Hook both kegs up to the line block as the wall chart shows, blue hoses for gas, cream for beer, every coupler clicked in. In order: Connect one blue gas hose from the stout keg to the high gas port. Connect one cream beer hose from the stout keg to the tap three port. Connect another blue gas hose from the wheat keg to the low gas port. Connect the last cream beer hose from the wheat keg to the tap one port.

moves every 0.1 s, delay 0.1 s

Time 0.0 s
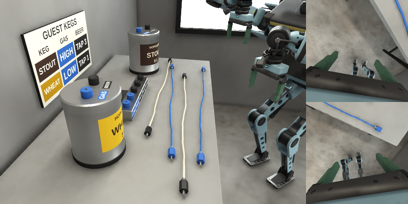C530 R608582545500600500458500591110e595539620 L607606450499600500458500591110e677562418

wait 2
R502500499499500499500
R504501497499501498500
R507502496498501496500
R509502494497502495500e501498501
R512502492496503493500e501498501
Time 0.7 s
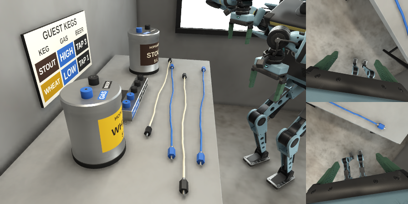C530 R611582544504600498459504591110e595540620 L607606450499600500458500591110e677562418

R515501490495503492500e501498500
R518501489495504490500e500500501
R520500487494505488500e500501501
R522499485493506487500e499503501
R523497484493508485500e500501501
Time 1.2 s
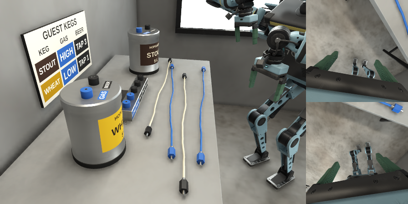C530 R620583537521597487468519593110e595539620 L607606450500600500458500591110e677562418

R524495483493509483500e500501501
R525493481493510482500e500501501
R526490479493512481500e500501501
R525486478493513479500e500501501
R522483477493515477500e500502502
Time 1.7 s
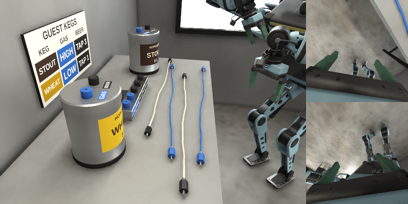C530 R633579527546583469496537593110e595539620 L607606450500600500458500591110e677562418

R519481475494517476500e500501502
R515478474495518475500e499503502
R510476472495519474500e499503501
R504475472496521473500e500502502
R498474472497523472500e500502502
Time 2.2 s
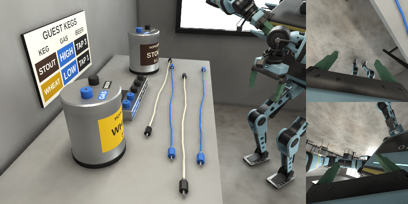C530 R641568513563553443543537582110e595540621 L607606450499600500458500591110e677562418

R490475472499524471500e500501502
R482478472500526470500e500501502
R474482473500527470500e499504502
R467486476501528470500e499504502
R460492480503529470500e500502502
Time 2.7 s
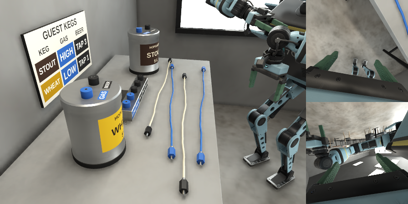C530 R632556498548521415587501549110e595540621 L607606450499600500458500591110e677562418

R455499484504530470500
R452505489505531470500
R450512495506532470500
R449519502507532471500e501499503
R450526509508532472500e500502503
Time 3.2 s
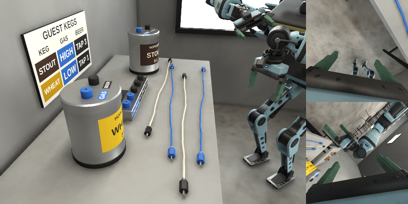C530 R607558492502514401585448494110e595540622 L607606450499600500458500591110e677562418

R452533516509533473500
R456537524510533474500
R461540531511533476500
R466543537512533478500
R473544543513533480500
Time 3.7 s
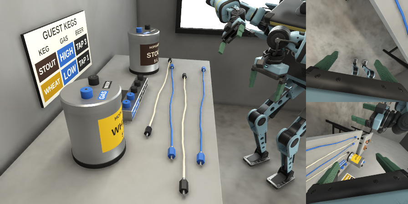C530 R583578505458541419532423444110e596540624 L607606450499600500458500591110e677562418

R479543548514532481500
R486540552514531483500
R492536555515530485500
R498532556516529487500
R503527556516527489500
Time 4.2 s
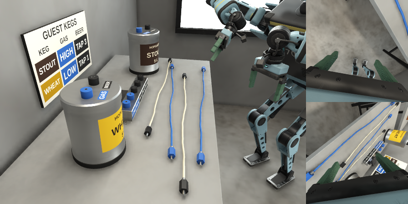C530 R575599533441573465470440426110e596540626 L607606450499600500458500591110e677562418

R507522556517525491500
R510517554517523492500
R513512551517522493500
R515507548516520494500
R515503544516517495500
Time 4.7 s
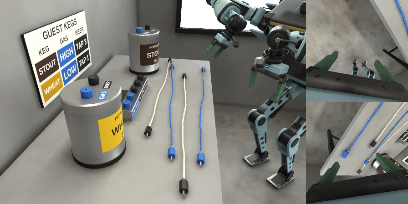C530 R581609562450585514430470435110e597540627 L607606450499600500458500591110e677562418

R514500540515515496500
R514497536515514497500
R514495531514512498500
R513494527512510498500
R511494523511508499500
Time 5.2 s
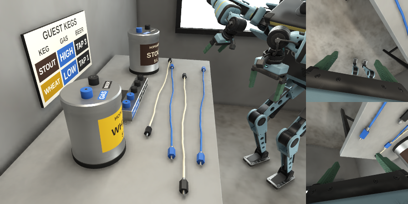C530 R589608582463580548414490450110e597539627 L607606450499600500458500591110e677562418

R509493520510507499500e499503500
R508494516508505499500e500501501
R506495512506504499500e500500501
R504496508505503499500
R502498505503502499500
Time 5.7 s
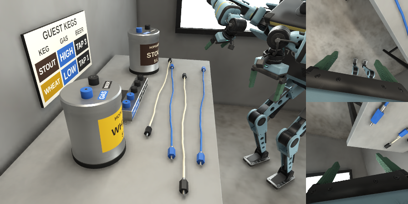C530 R593605590470572562409498458110e597539628 L607606450499600500458500591110e677562418

R501499502501501500500
hold
R500500500
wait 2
B501501499
B503503497
B506507494
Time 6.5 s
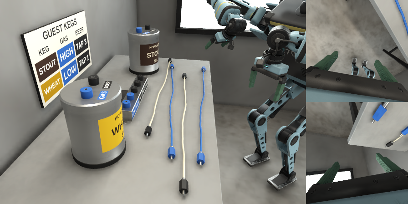C530 R594604592471571564408500460110e597539628 L607606450499600500458500591110e676562417

B509511490
B511514487
B514517485
B517520482
B520523479
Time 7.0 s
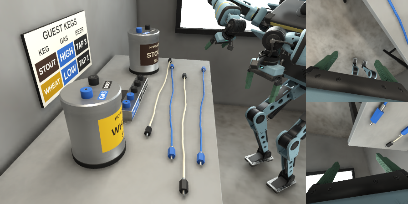C530 R594604589474571565407500463110e598539625 L601606446499600500462500592110e669562411

B522525476
B524528474
B526530472
B528532470
B529534468
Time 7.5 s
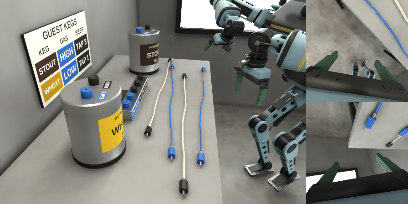C530 R592604582480571568404500472110e600539617 L586606440499600500471500596110e651562399

B531536467
B532536466
B533537465
B533538464
B534538464
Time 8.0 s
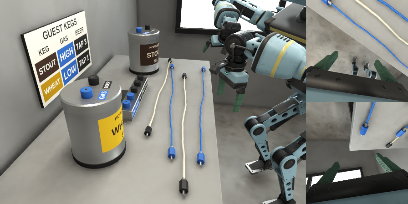C530 R588604573489571570401500484110e601539607 L565606432500600500483500598110e624562384

B533538465
B533538465
B533537465
B532536465
B531535467
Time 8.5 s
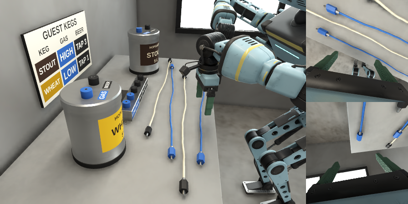C530 R584604564498571570400500497110e600539596 L541606428499600500496500600110e594562372

B529534468
B528532470
B526530472
B524528474
B521526477
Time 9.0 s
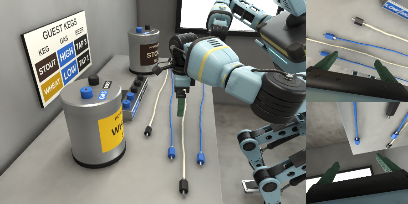C530 R578604557506571570400500509110e599539587 L520606427500600500508500600110e566562365

B519523479
B517520482
B514516485
B511513488
B509510490
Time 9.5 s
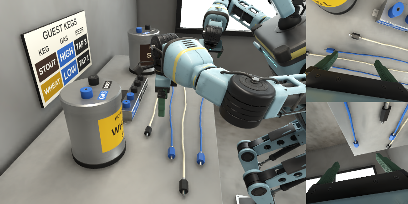C530 R575604552511571570401500516110e597539581 L508606427500600500515500599110e548562362

B506507493
hold
hold
hold
hold
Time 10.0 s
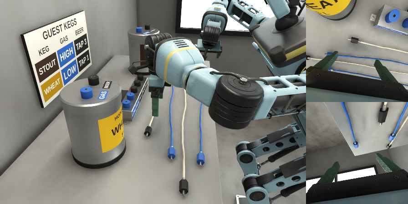C530 R574604551513571569402500519110e597539579 L504606427500600500517500598110e543562361

hold
hold
hold
R500501502500500500460 L504501496498504499460
R501502504500500500460 L507502492496508497460
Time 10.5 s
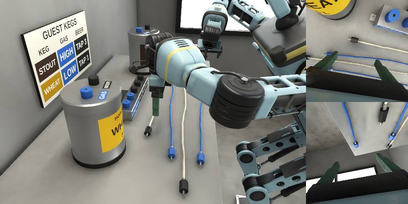C530 R574604551513571569402500519110e597539579 L504606427500600500517500598110e543562361

R501503505500500500460 L509503490495511496460
R501504506500500500468 L511504488494513496460
R502505507 L513505486493515495474
R502505507 L514505485492516494500e502494497
R501505508 L514504484492516494500e503484497
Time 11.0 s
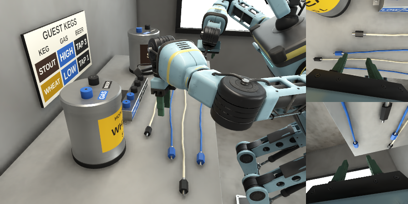C530 R574606555513571569402500519055e599540581 L510608421506599488541508591055e543562360

R501505508 L514503484492516495500e503481496
R502504508500501500500 L514504484492517495500e504485497
R502504508 L514504484492517494500e503484500
R501505508 L513504484492516494500e503485500
R501505507 L513504485492516494500e503485501
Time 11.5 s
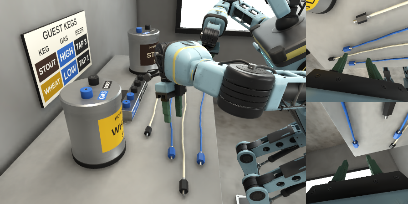C530 R575609559514571569402500520055e602543584 L517610412509595471568516572055e545554358

R502505507 L513504485492517494500e503486501
R502505508 L513504485492517494500e504486499
R501504508 L513504484492516494500e503491499
R501504508 L512504484492516495500e502497498
R501505508 L512504484492517495500e502500496
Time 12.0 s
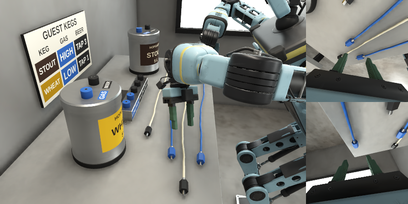C530 R576611563514571569402500520055e605545587 L524613403507589454588516545055e547547358

R501505508 L512503485492517494500e502499496
R502505507 L512503485492516494500
R502504507 L512503485492516494500
R502505508500501500500 L512504485492516494500
R501505508 L512504485492516495500
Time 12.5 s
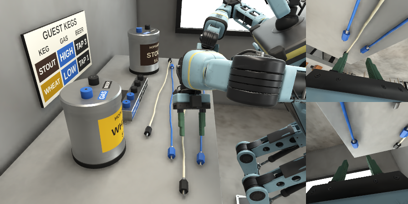C530 R577614567514571569402500520055e609547589 L530614395499580440598511513055e548547356

R501505507 L512504485493516495500
R501504507 L511503486493515495500
R501503506 L509503489494513495500
R501503505 L507503491495510496500
R501502504e503508502 L504502494496507498500
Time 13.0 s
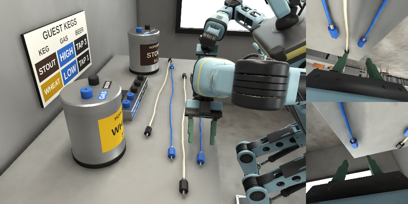C530 R578616571514571569402500520055e612550591 L536616388488573432599502485055e549548353

R501501502e503509503 L503501496497505498500
R500501501e500505500
Re499502500 Le501497501
R500500500
hold
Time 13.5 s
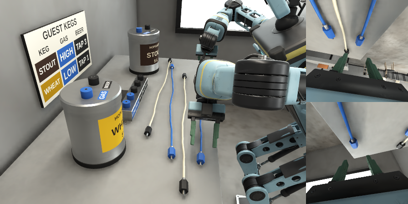C530 R578617572514571569402500520055e613552592 L537617386485571431598500479055e549548353

R500501500501500500480 L500501500500500500480
R500507500 L500507500
R500514501 L500513501
R500520502500501499500 L500518502
R500523502 L500521502
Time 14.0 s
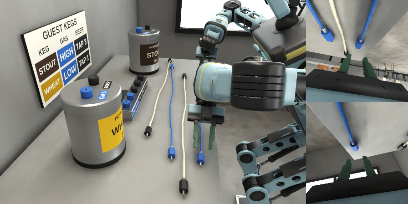C530 R578620572514570570402500520035e612554592 L537619386485571431598500479035e549549354

R500522501 L499522501
R500519500 L499519501501500501500
R500515500 L500515501
R500512500 L501512500
R500508500 L500507500
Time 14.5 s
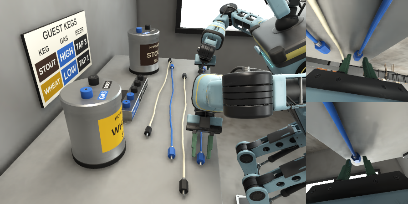C530 R578630572516570569402501521035e609558591 L536630387485571431598501479035e546555356

R500504500 L500504500
R500501500
hold
hold
R500500500500500500465 L500500500500500500465
hold
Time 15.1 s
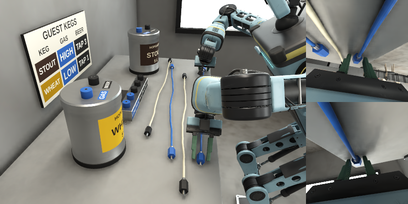C530 R578633572516570569402501521035e608559591 L536632387485571431598501479035e546557356

hold
hold
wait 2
R499488498498502503500e505492501 L500488502502498501500e504490497
R497475497496505506500 L499476505505496503500e507483493
R496466496495507507500 L499467508508494505500e510480491
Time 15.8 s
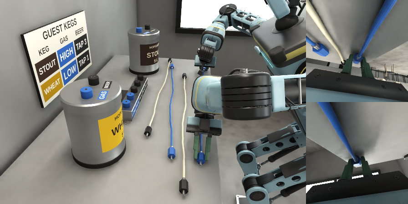C530 R578631572515571569403499522024e609558592 L536630387485572432598501480024e546555356

R495462495494507508500 L499464510509492506500
R491456495493508510500 L496460514510491507500
R489453495493510511500 L495457517511490508500
R486453494492511512500 L493459519512489508500
R483454494492511512500 L492462521512489508500
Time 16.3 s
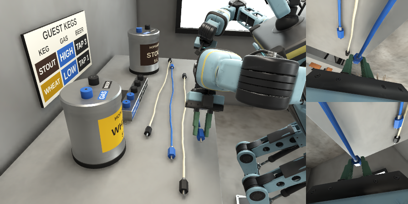C530 R574609570511581558408486537024e619551594 L535610394485581443599515496024e552545351

R479457495492511513500 L490465525512489508500e505481504
R477460496492510513500 L488469527513489509500
R475462496491510513500 L487473529513489509500
R473464496491510513500 L486477530513489509500
R470468496491511513500e490497496 L484481531512489509500
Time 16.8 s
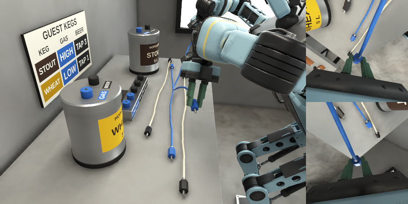C530 R562587567501590543423473558024e621545593 L530592407482590461594528522024e554536353

R469471497491511513500e488497495 L482484532513490509500
R468474498492511512500e489496495 L481487533513490509500
R467475498492510513500e489492493 L481491533513489509500
R465478498492510513500 L480494533513489509500
R464479499492511514500 L478497534513489509500
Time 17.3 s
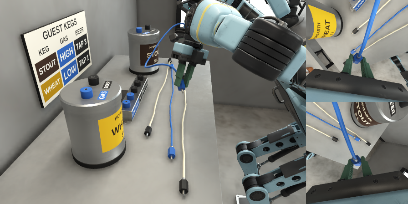C530 R545571565487595530444468576024e615542590 L521584425474594478581534547024e551533361

R464483499492511513500 L477500533513489509500e493501517
R464485500491510513500 L477502533513490509500e494500517
R464486501491510513500e486505495 L477505532513490509500
R463488501492511514500e484505494 L476508531513489509500
R463491501492511513500e487503494 L475510529513489509500
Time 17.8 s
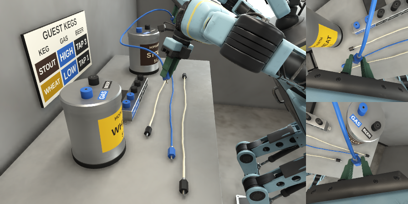C530 R526561565469593519468470590024e607540586 L509584443462592494564531570024e548534371

R463492500492510514500e489500494 L475512527513489509500
R464494501491511514500 L475514525513489510500
R465495502491511513500 L475516524513489510500
R467497503492510513500 L474518522513490509500
R468499503492510513500 L474519519512490509500
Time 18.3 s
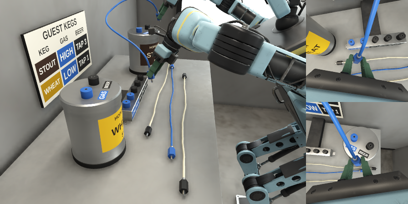C530 R506558566450586514494481598024e600541583 L496590458448585506543520588024e543539379

R470500504492511513500 L475520515512490509500
R472500503492510512500 L477519512512490509500e494516509
R477501502494508511500 L481517509510491507500e496512507
R483501502495506509500 L485514507508493506500
R489501503496505506500 L489511504505496504500
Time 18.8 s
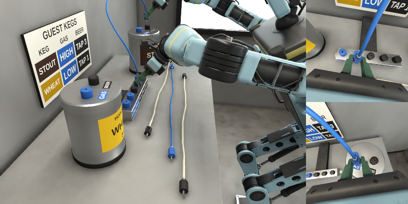C530 R491558568435575513514495599024e596545581 L484600466435575513524505597024e540548385

R493500502498503504500 L493507502503497503500
R496500500499501502500
hold
hold
hold
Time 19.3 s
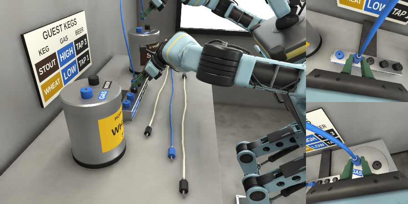C530 R487558569431571513519500598024e595546581 L480603468431571514519500598024e539551387

hold
hold
hold
R497504499 L496502500
R493508498 L492505501
